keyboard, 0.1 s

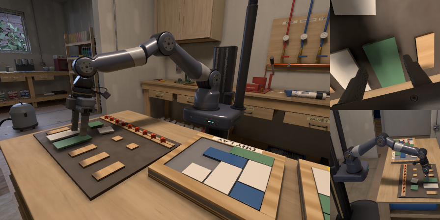R -306 235 551, -13 98 -16, 76 -1 -65, 61. Base. Camera 290, 0 27 96, 100 -2 0

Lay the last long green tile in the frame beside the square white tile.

> a1 f6 s1
